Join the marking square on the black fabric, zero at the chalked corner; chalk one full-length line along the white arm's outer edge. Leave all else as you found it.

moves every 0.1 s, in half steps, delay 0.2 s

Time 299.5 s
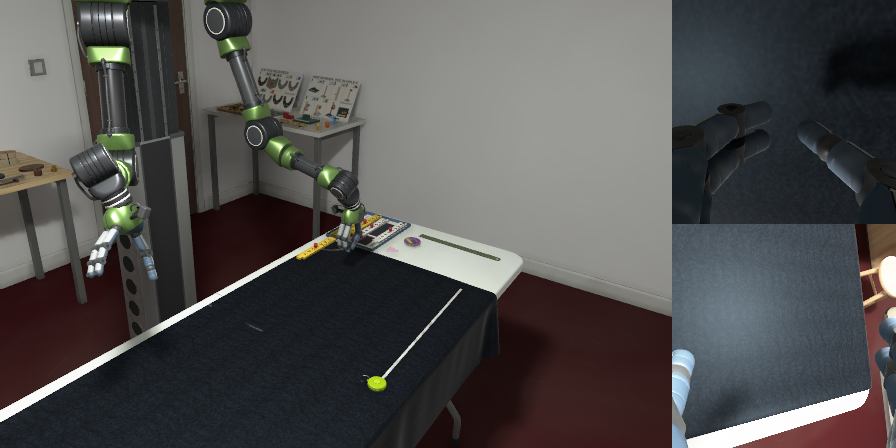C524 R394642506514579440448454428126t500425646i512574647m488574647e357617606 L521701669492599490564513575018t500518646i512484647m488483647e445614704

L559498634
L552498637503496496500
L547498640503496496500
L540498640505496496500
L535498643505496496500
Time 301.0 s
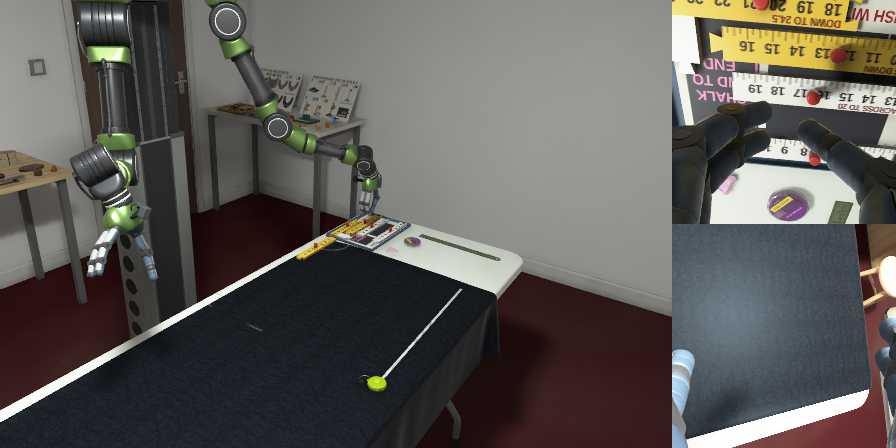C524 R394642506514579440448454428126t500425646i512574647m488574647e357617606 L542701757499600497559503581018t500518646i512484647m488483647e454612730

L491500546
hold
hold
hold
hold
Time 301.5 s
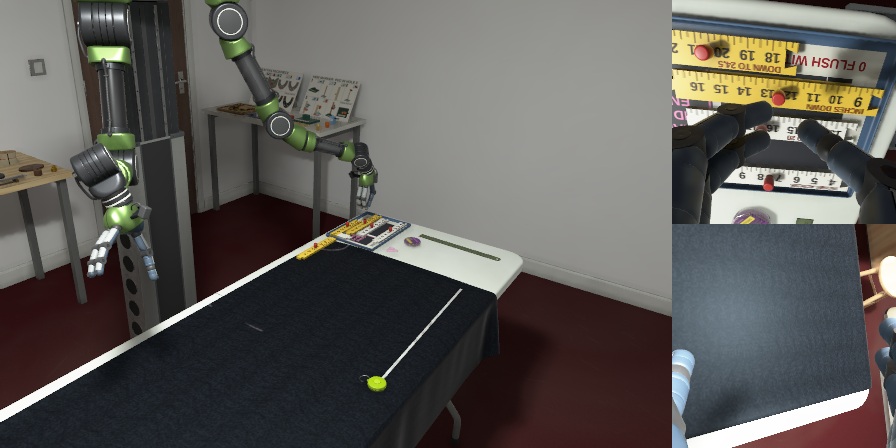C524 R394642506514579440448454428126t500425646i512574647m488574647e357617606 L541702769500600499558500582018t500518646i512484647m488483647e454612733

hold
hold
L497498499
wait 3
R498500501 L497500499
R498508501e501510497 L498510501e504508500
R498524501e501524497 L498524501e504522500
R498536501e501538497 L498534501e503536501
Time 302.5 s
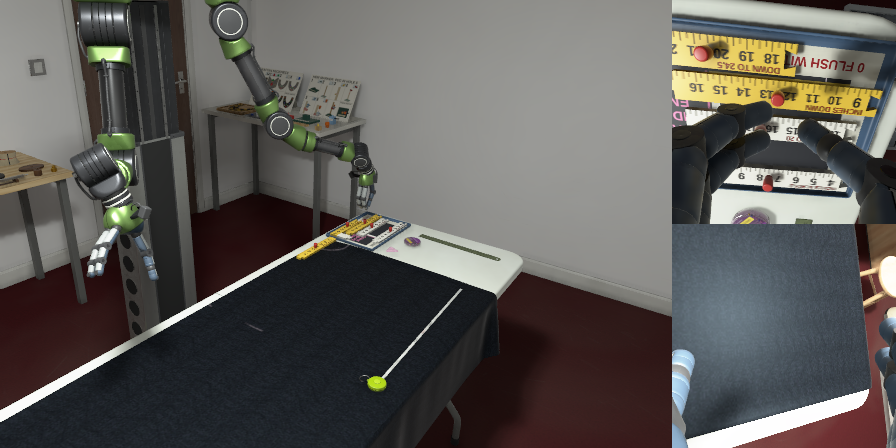C524 R394642506514579440448454428126t500425646i512574647m488574647e357617606 L540702768500600500558500582018t500518646i512484647m488483647e453612733

R498538501e501540497 L498536501e502540499
R498526501e501528497 L498524501e502528499
hold
L498502501500500500500
hold
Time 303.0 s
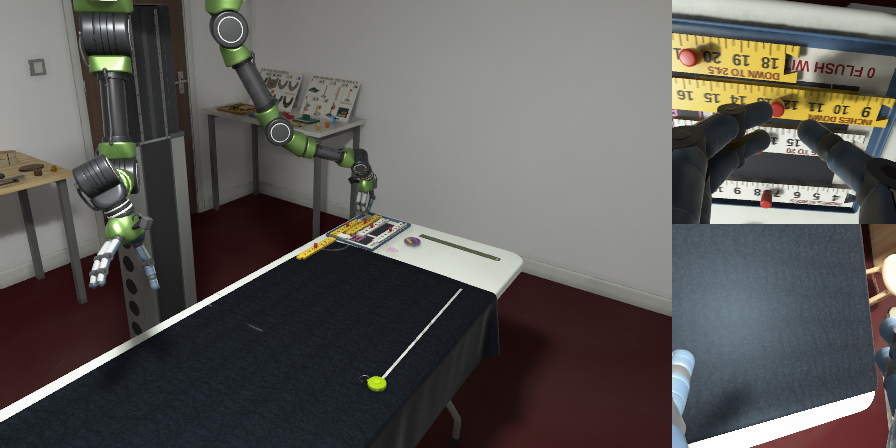C524 R394648506514579440448454428126t500425646i512574647m488574647e357623606 L541708769500600500558500582018t500518646i512484647m488483647e453618733

hold
hold
L497516499
L496534497
L496544497
L497544499
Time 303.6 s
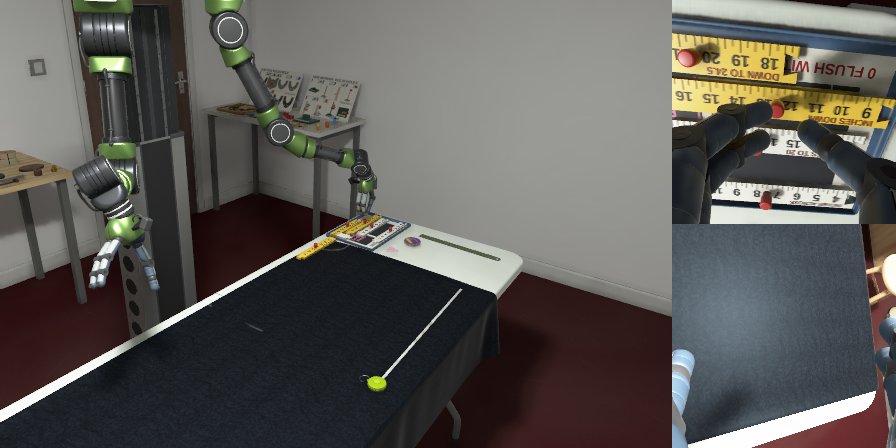C524 R394648506514579440448454428126t500425646i512574647m488574647e357623606 L540709769500600500558500582018t500518646i512484647m488483647e454618733

L498534501
L497526499
L498516501
L498510501
hold
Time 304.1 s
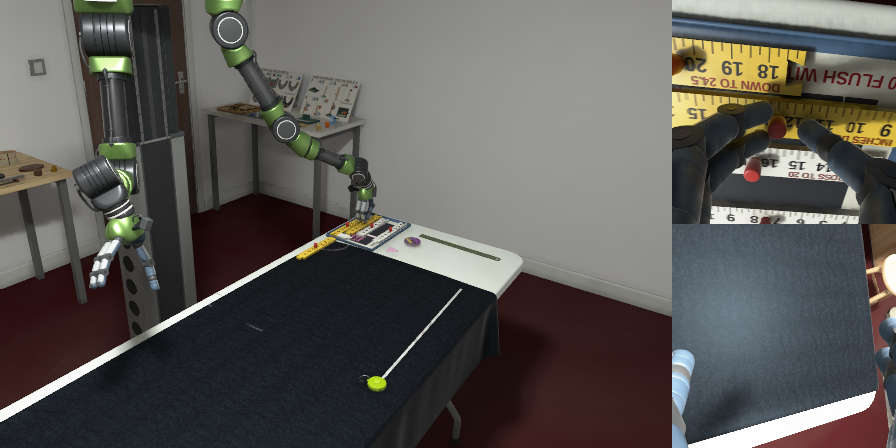C524 R394648506514579440448454428126t500425646i512574647m488574647e357623606 L540717768500600500558500582018t500518646i512484647m488483647e459615735

hold
hold
R498498501 Lt500495500i500505500m500505500
Li500506500m500506500
Lt500494500i500506500m500506500
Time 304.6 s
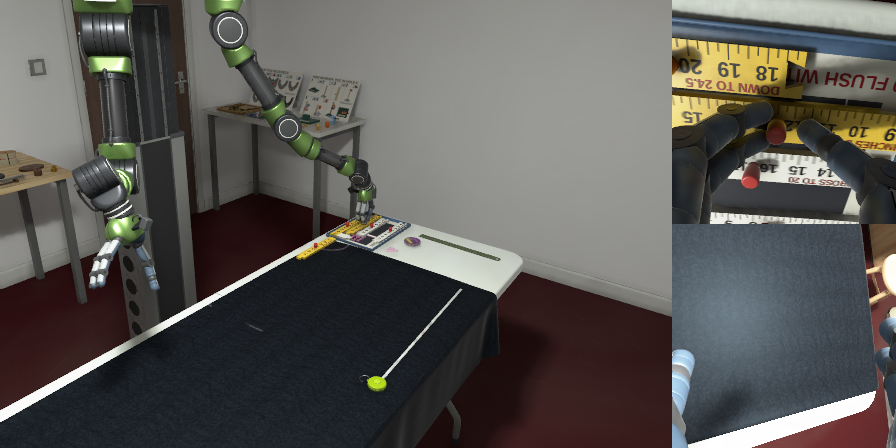C524 R394648506514579440448454428126t500425646i512574647m488574647e357623606 L540718768500600500558500582017t500518646i512484647m488483647e461615735

Lt500494500i500506500m500500499
Lt500494500i500506500
Lt500499499i500503499m500502499
Lt500497498i500502498m500507498
Lt500496498i500503498m500509498
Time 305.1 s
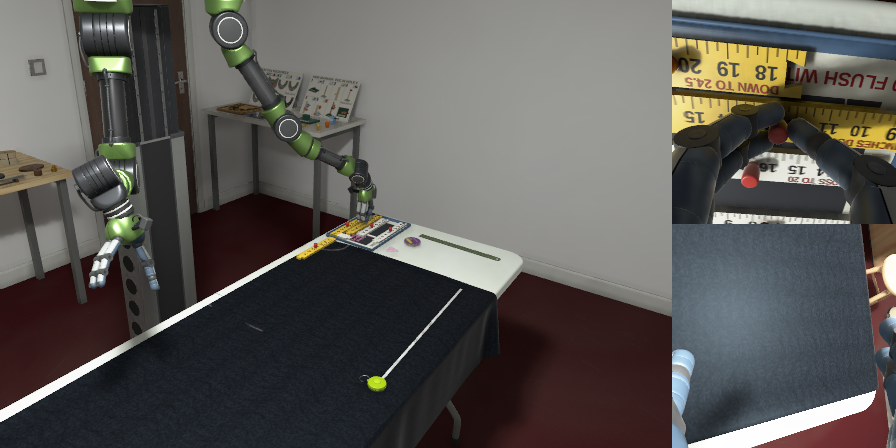C524 R394648506514579440448454428126t500425646i512574647m488574647e357623606 L540718768500600500558500582004t500510646i512492647m488486647e461615735

Lt500497499i500501499m500506499
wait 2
Lt500496498
L498498501
L498492501
L498484501m500505498
L498468501i500501500
L498454501m500506498
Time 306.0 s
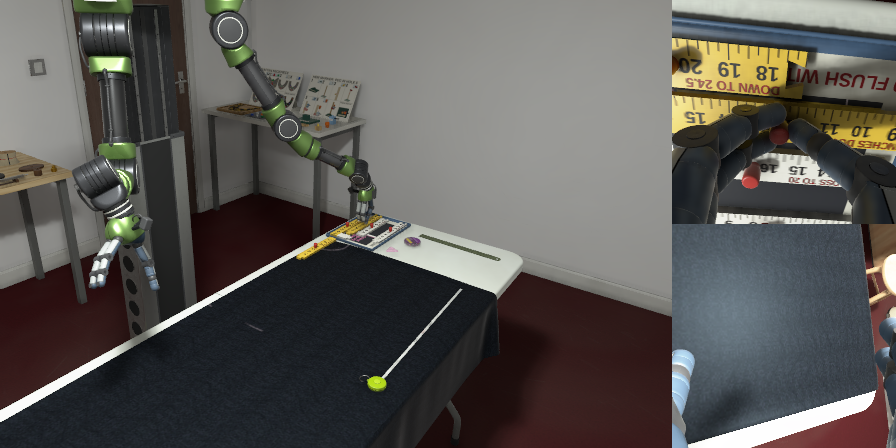C524 R394648506514579440448454428126t500425646i512574647m488574647e357623606 L540718768500600500558500582003t500511645i512493646m488488647e460615735

L497438499
L497430499
L497446499t500495498i500502499
hold
hold
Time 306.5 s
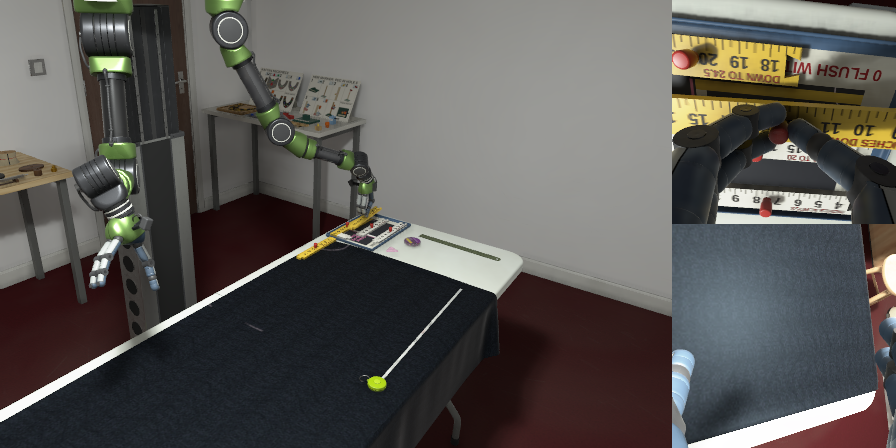C524 R394648506514579440448454428126t500425646i512574647m488574647e357623606 L540709768500600500558500582003t500511645i512493646m488488647e454618733

Lm500506497
hold
hold
L491494480
L481492456
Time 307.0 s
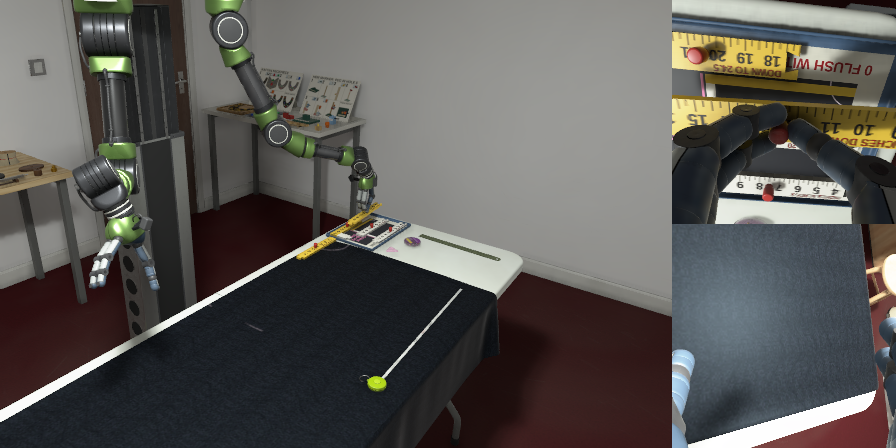C524 R394648506514579440448454428126t500425646i512574647m488574647e357623606 L540706768500600500558500582003t500511645i512493646m488489647e452619733

L472494427500502500500
L466496405
L459498387498502501500
L452498377
L448498372496502502500
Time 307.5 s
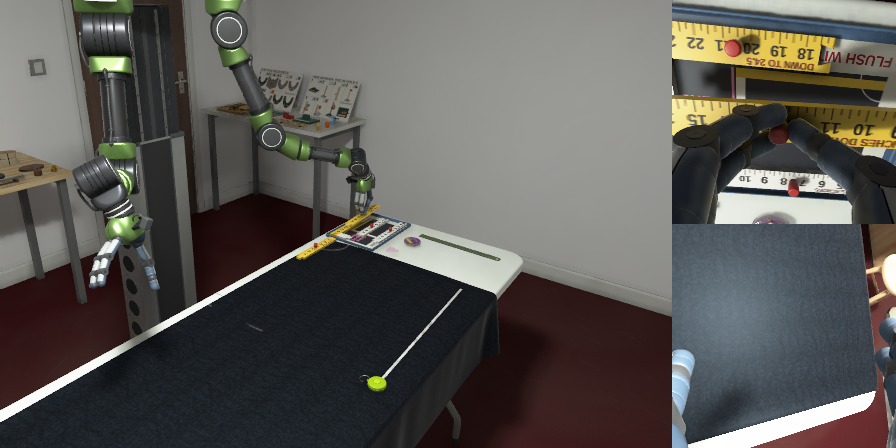C524 R394648506514579440448454428126t500425646i512574647m488574647e357623606 L536705756500600500558500581003t500510645i512493646m488488647e444623727

L445498371
L443498370
L441498371
L435498374496502502500
L433500377
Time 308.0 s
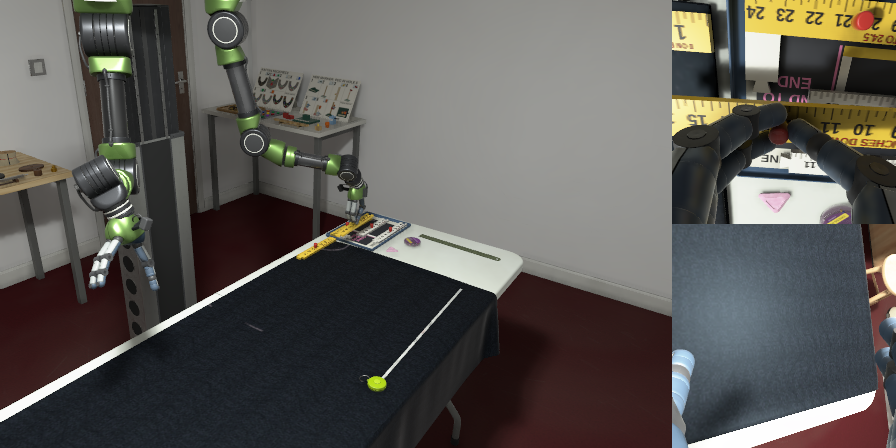C524 R394648506514579440448454428126t500425646i512574647m488574647e357623606 L526705729500600499559501581003t500510645i512493646m488488647e432626721

L427500380
L424500381
L416500385
L412498389496502502500
L407498394
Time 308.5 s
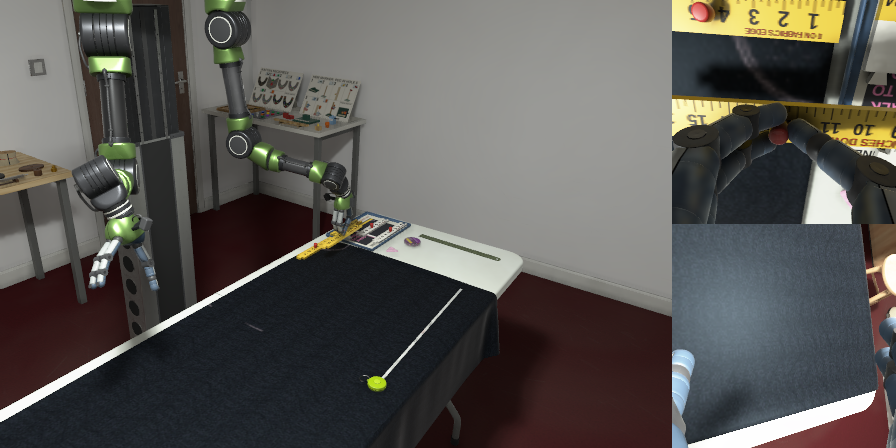C524 R394648506514579440448454428126t500425646i512574647m488574647e357623606 L512705704499600498560502580003t500510645i512493646m488488647e423627720

L401500399
L395500406
L392502414
L396504426496502502500
L402508438
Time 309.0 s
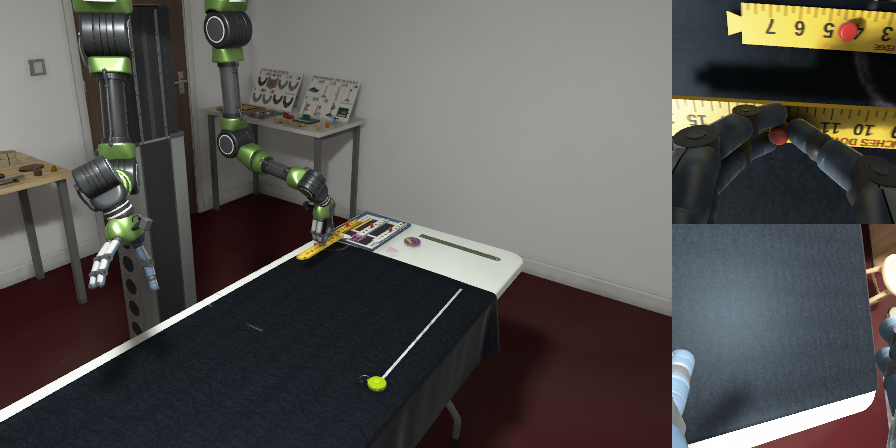C524 R394648506514579440448454428126t500425646i512574647m488574647e357623606 L495705684499600497560503580003t500510645i512493646m488488646e417627721

L419516456
L441520468i500501500m500507498
L464518484
hold
hold
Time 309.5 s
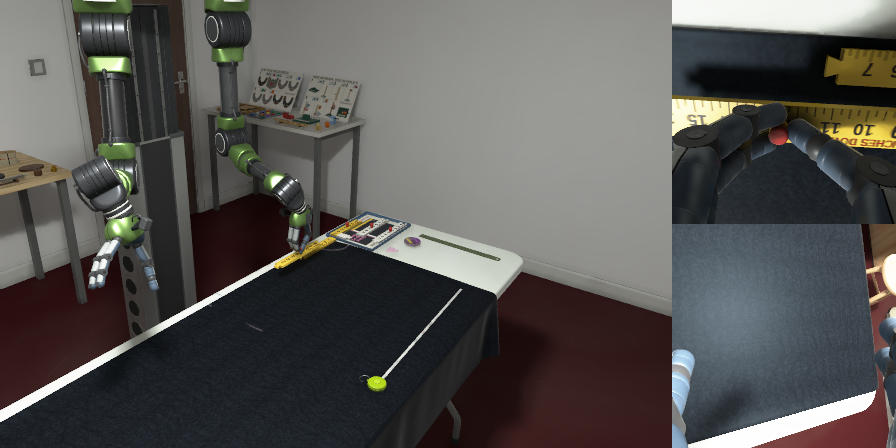C524 R394648506514579440448454428126t500425646i512574647m488574647e357623606 L476707671499600496561503579003t500510645i512493646m488488647e414627724

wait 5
L501500502
hold
hold
L501498502
hold
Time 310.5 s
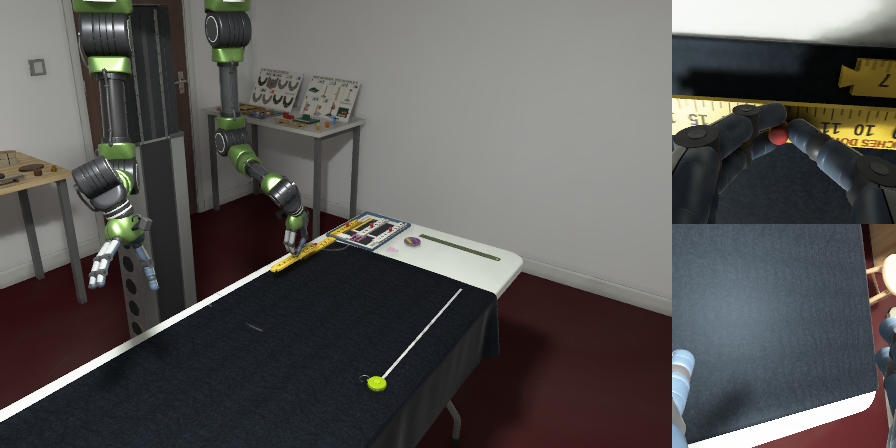C524 R394648506514579440448454428126t500425646i512574647m488574647e357623606 L475708671498600496561504579003t500510645i512493646m488489647e414627724

hold
L476508491
L451518481501500502500
L432526475
L432528473499500503500
L443526478
L460520486
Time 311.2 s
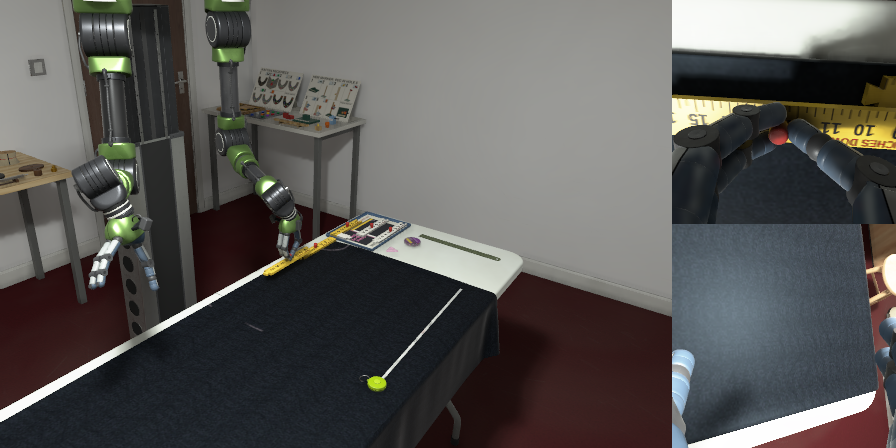C524 R394648506514579440448454428126t500425646i512574647m488574647e357623606 L466712667498600496561504579003t500510645i512493646m488489647e414627724

L477512493
hold
hold
hold
hold
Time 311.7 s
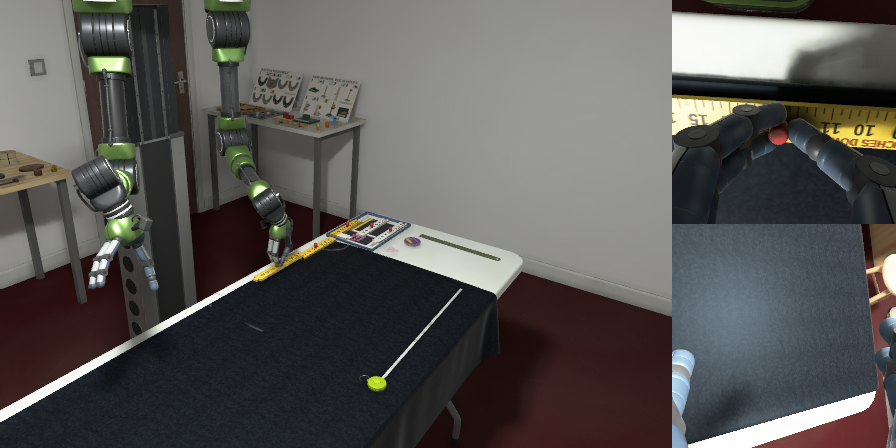C524 R394648506514579440448454428126t500425646i512574647m488574647e357623606 L461715664497600496561505579003t500510645i512493646m488489647e414627724

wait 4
L499504503500502500500t500496499m500508497
L498506501
L498508501
hold
L498504501
L500502500
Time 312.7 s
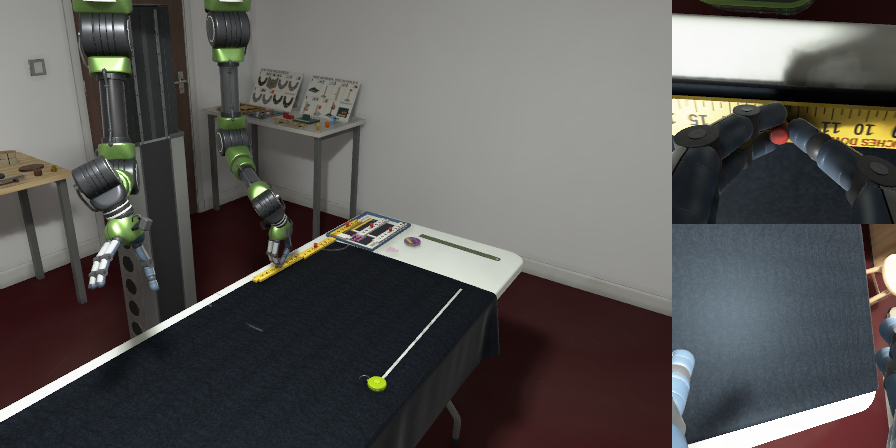C524 R394648506514579440448454428126t500425646i512574647m488574647e357623606 L461716664497600496562505579003t500511645i512493646m488489647e414627724

hold
L503500501i500499500m500507497
hold
L502500504
L498502505
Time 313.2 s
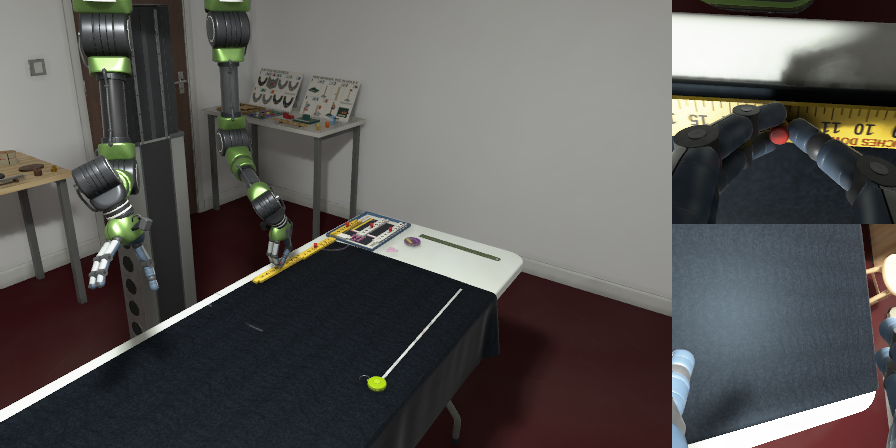C524 R394648506514579440448454428126t500425646i512574647m488574647e357623606 L461716664497600496562505579003t500511645i512493646m488489647e414627724

L497502504
hold
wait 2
L500500500
L500502500
L501504502
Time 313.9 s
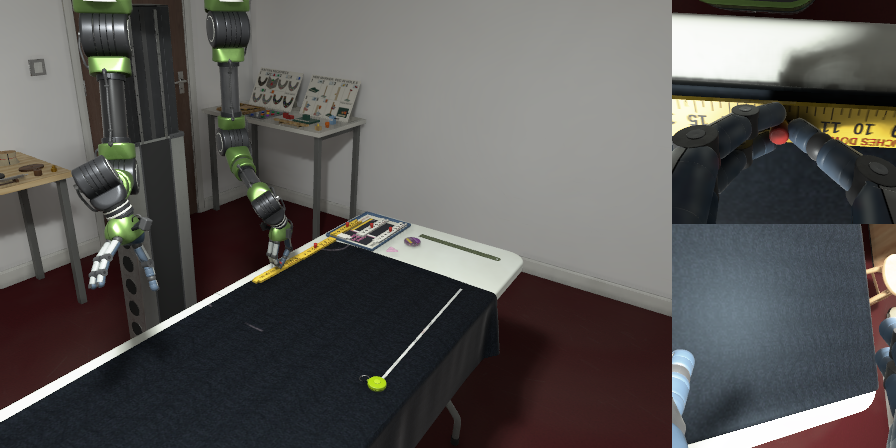C524 R394648506514579440448454428126t500425646i512574647m488574647e357623606 L461717664497600496562505579003t500511645i512492646m488489647e414627723

L499506503
L499506503
hold
Lt500497499i500501500m500505498
Lt500499500m500502499
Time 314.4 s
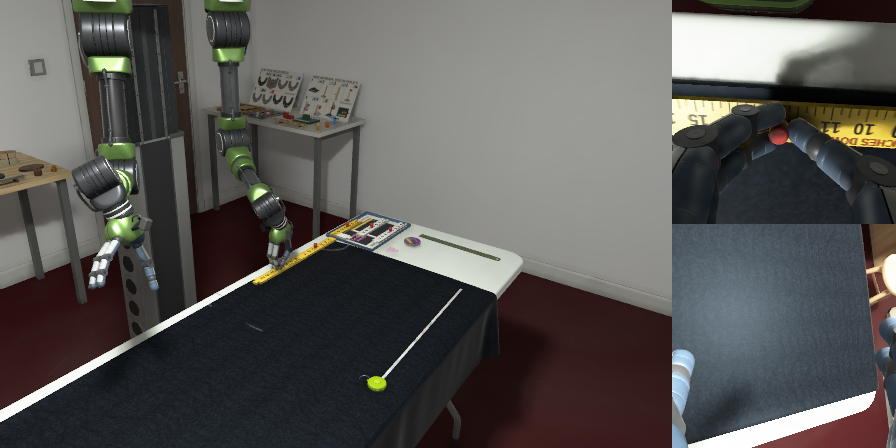C524 R394648506514579440448454428126t500425646i512574647m488574647e357623606 L461718664497600496562505579003t500511645i512492646m488489647e415627723

Lt500501500i500499500m500499500
Lt500503500i500497500m500498500
Lt500504500i500496500m500497500
Lt500505500i500495500m500496500
L501498502t500507500i500492500m500495499
Lt500507501i500494500m500498500
Lt500507501
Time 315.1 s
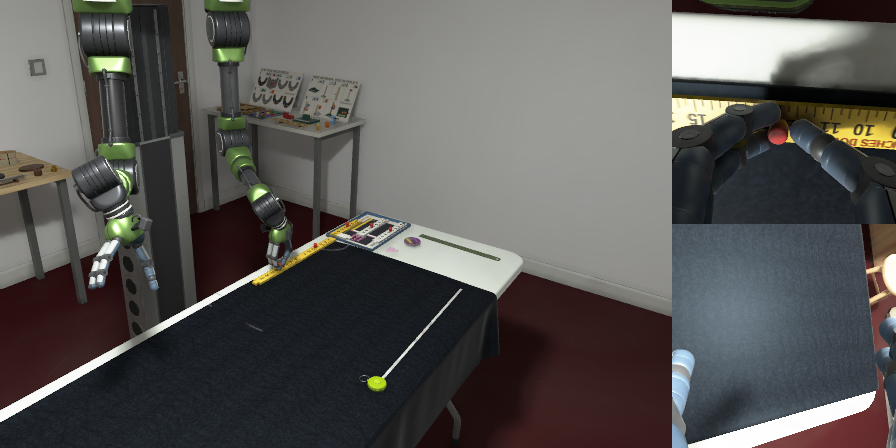C524 R394648506514579440448454428126t500425646i512574647m488574647e357623606 L461718664497600496562505579011t500514645i512488646m488484647e415627723

hold
hold
L499494503
L499484503
L499468503t500499500
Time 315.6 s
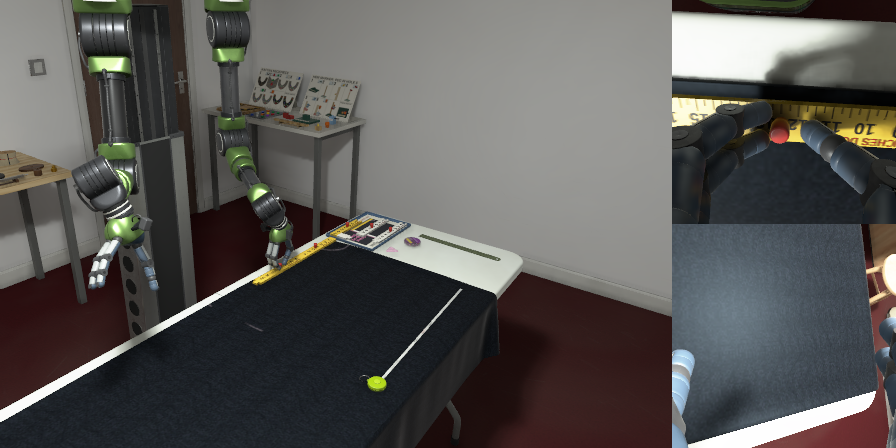C524 R394648506514579440448454428126t500425646i512574647m488574647e357623606 L461718664497600496562505579021t500521645i512483646m488483647e415627723

R499498503 L499452503t500497500
L499442503
L499440503t500498500
L498456501
hold
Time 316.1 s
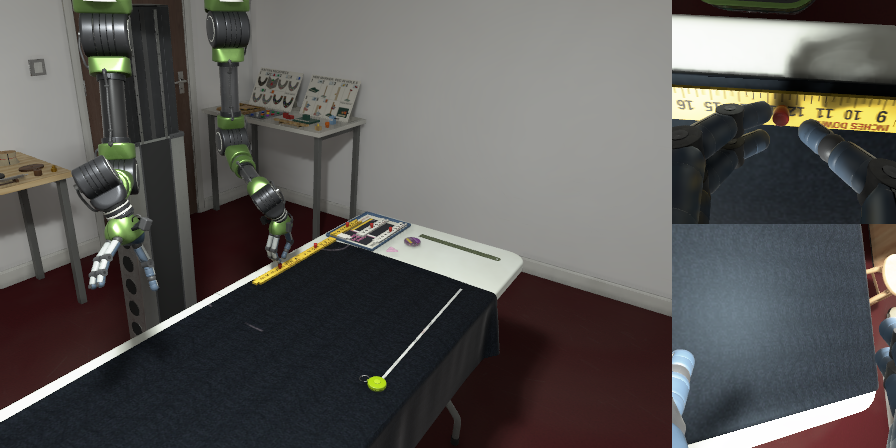C524 R394648506514579440448454428126t500425646i512574647m488574647e357623606 L461710664497600496562505579019t500519645i512483646m488483647e413627725

L499490503
hold
hold
hold
L517486507498502501500
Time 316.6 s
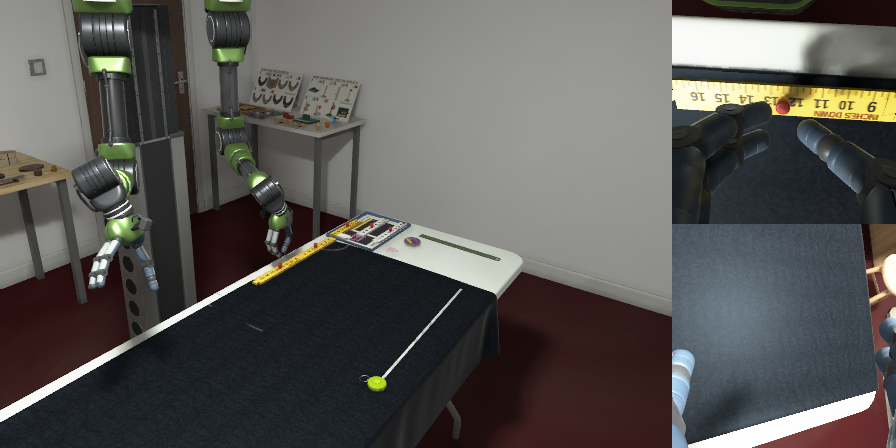C524 R394648506514579440448454428126t500425646i512574647m488574647e357623606 L461705664497600496562505579018t500518645i512483646m488483647e413627727

L536470511497502504500
L564458523495502507500
L587454534494502510500
L604458550493504508500
L615462565492506506500
L617470577493506503500
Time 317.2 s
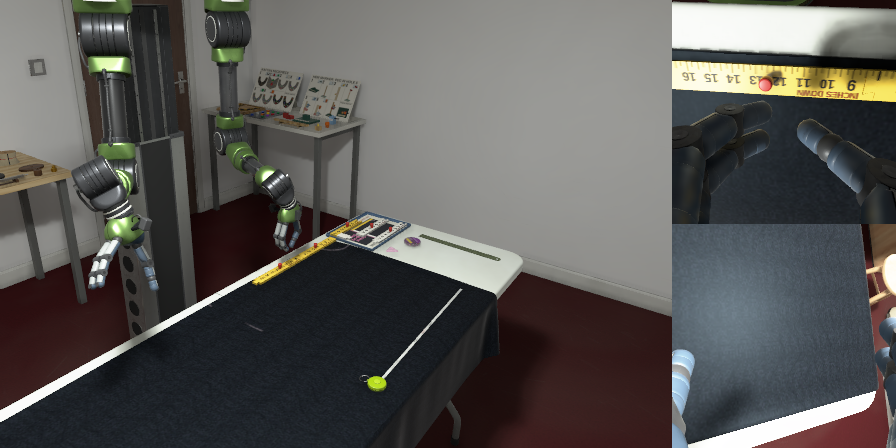C524 R394648506514579440448454428126t500425646i512574647m488574647e357623606 L472699668493599493562510578018t500518645i512483646m488483647e413627725

L616476589494506501500
L609484599
L602490607498504496500
L594496613498504496500
L585502619500504496500
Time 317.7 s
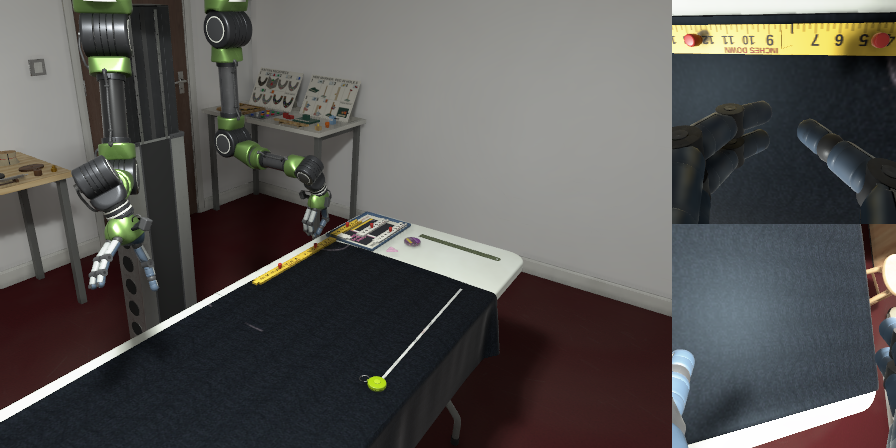C524 R394648506514579440448454428126t500425646i512574647m488574647e357623606 L493694682489599488565516575018t500518645i512483646m488483647e415627722

L579508624501504493500
L572512627503504492500
L563518632505504491500
L556520635507502492500
L546524638509502491500
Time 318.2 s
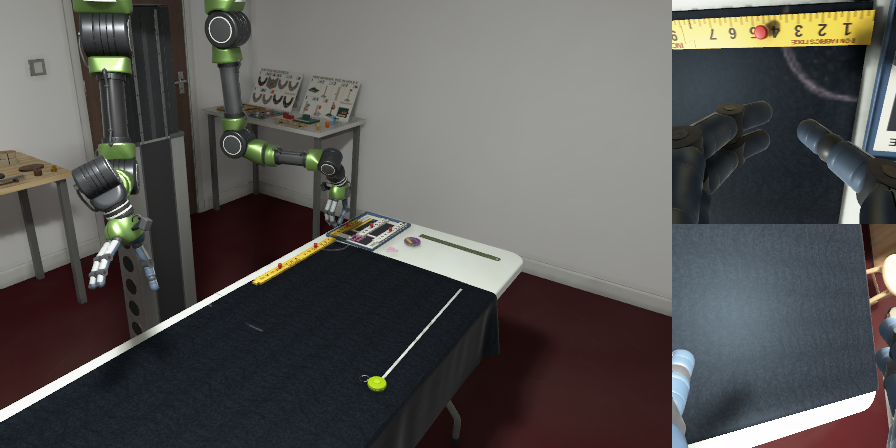C524 R394648506514579440448454428126t500425646i512574647m488574647e357623606 L510694706491599488567515573018t500518645i512483646m488483647e420627721

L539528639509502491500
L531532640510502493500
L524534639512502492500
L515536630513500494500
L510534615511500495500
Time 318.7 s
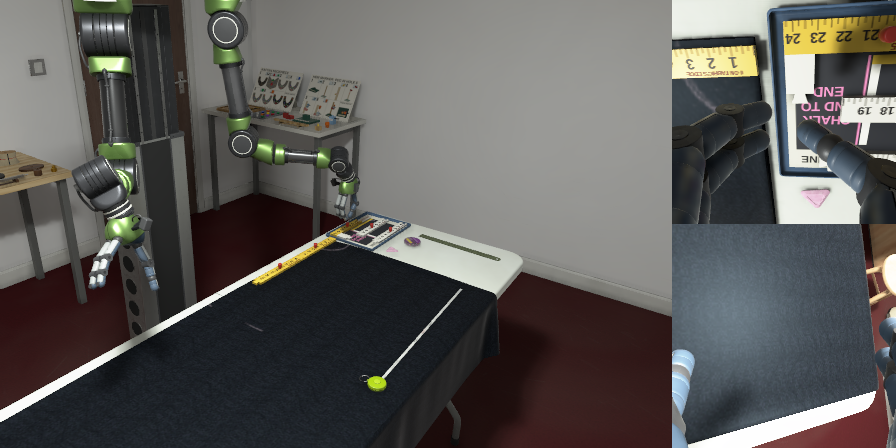C524 R394648506514579440448454428126t500425646i512574647m488574647e357623606 L520699734496600492569508572018t500518645i512483646m488483647e425627723

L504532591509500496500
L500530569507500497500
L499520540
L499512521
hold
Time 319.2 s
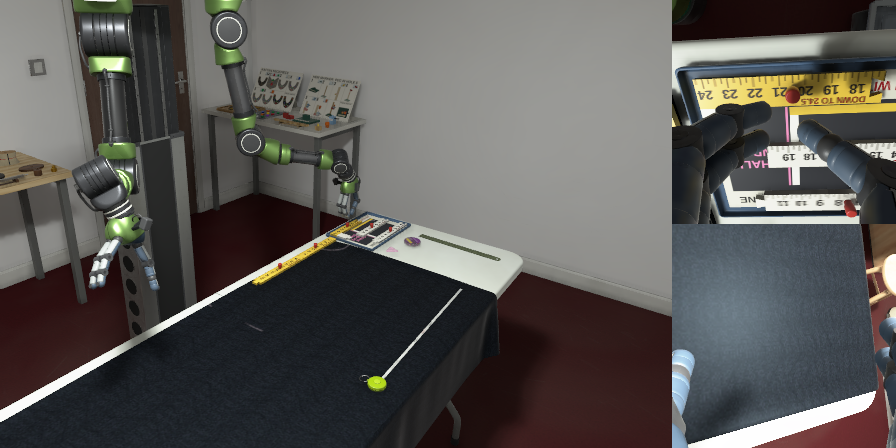C524 R394648506514579440448454428126t500425646i512574647m488574647e357623606 L522706756499600499569502572018t500518645i512483646m488483647e430626726

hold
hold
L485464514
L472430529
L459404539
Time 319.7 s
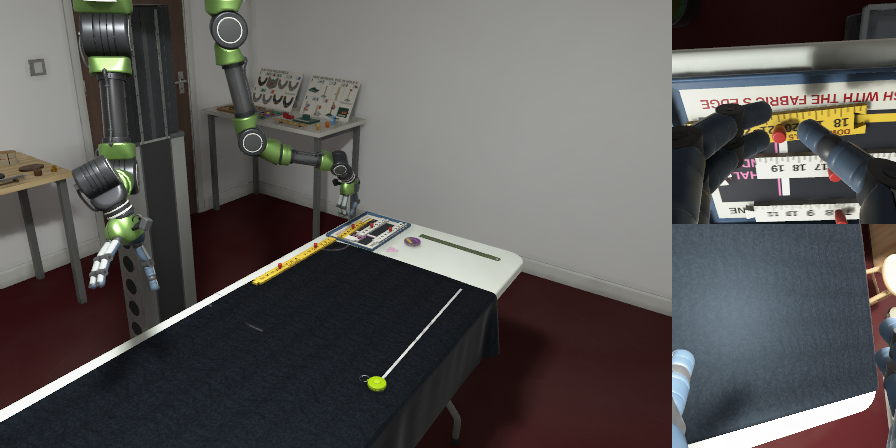C524 R394648506514579440448454428126t500425646i512574647m488574647e357623606 L522708759499600500569501572018t500518645i512483646m488483647e430626726

L457400540
L467428529
L481460516
hold
hold
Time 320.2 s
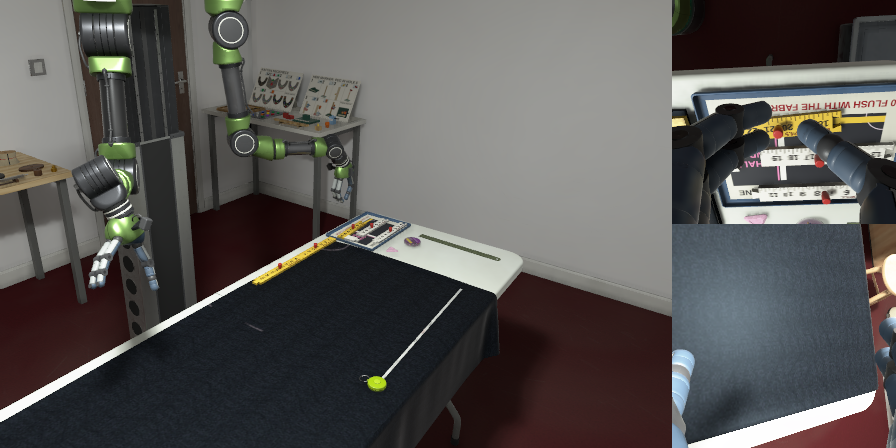C524 R394648506514579440448454428126t500425646i512574647m488574647e357623606 L515691765500600500569500572018t500518645i512483646m488483647e422627725

L499498503500500500500
hold
L503506496
L512520488500498500500
L526538476500496500500
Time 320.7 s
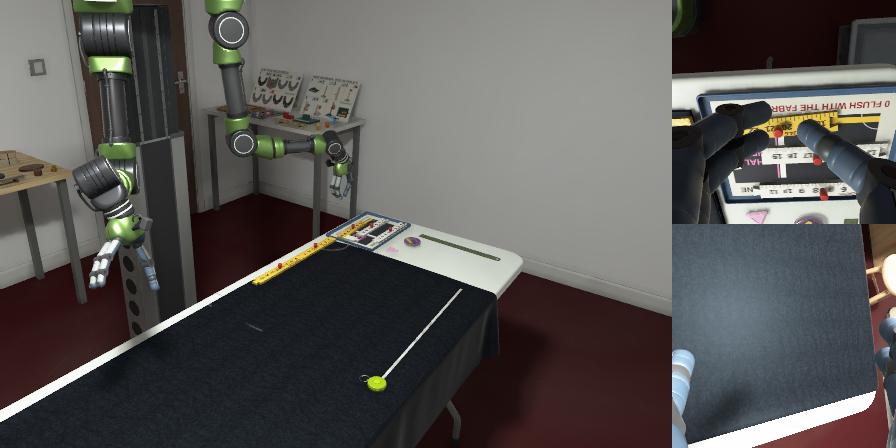C524 R394648506514579440448454428126t500425646i512574647m488574647e357623606 L515690766500600500569500572018t500518645i512483646m488483647e422627725

L540552468500494500500
L545562461500492500500
L546566458500492500500
L542560462
L534548468499496498500
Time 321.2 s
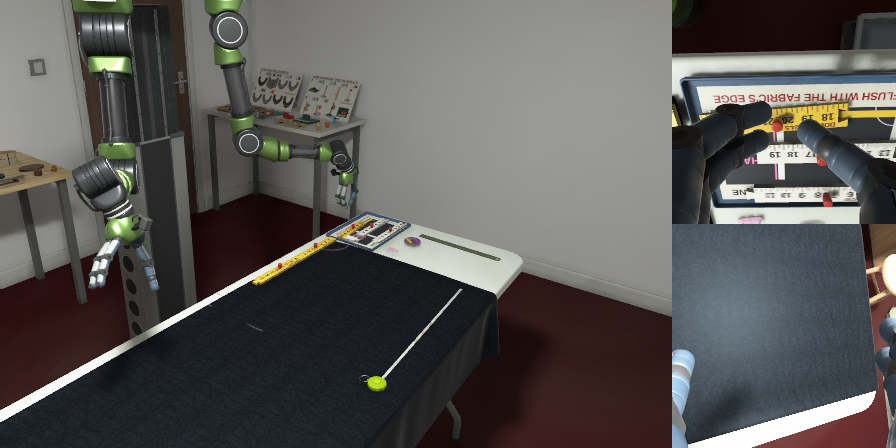C524 R394648506514579440448454428126t500425646i512574647m488574647e357623606 L523701759499600500566501575018t500518645i512483646m488483647e429626726

L523532478499496498500
L512518488
hold
hold
hold
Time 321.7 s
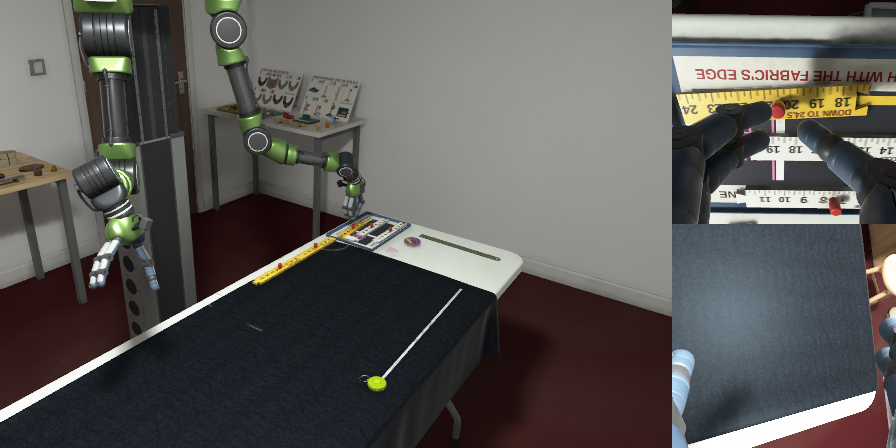C524 R394648506514579440448454428126t500425646i512574647m488574647e357623606 L528708755499600500564500577018t500518645i512483646m488483647e435625726

hold
L498518501
L498536501
L498546501
L498544501
L498536501
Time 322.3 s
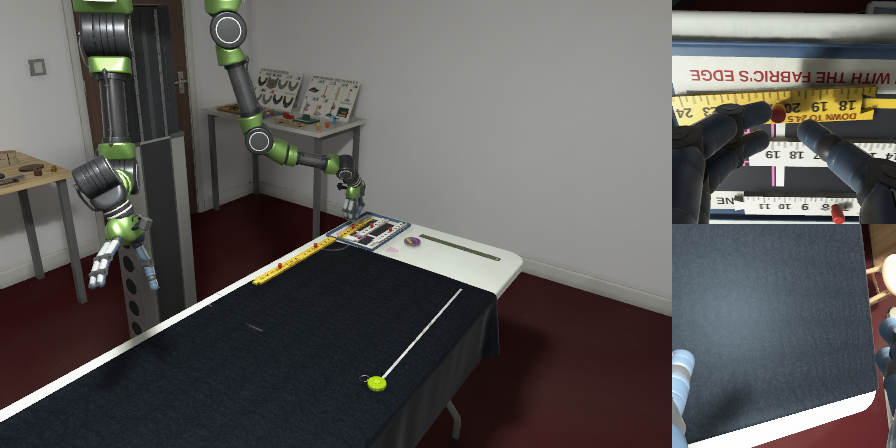C524 R394648506514579440448454428126t500425646i512574647m488574647e357623606 L528711754500600500564500577018t500518645i512483646m488483647e437625727

L498526501
L498516501
L498508501
L498504501
hold
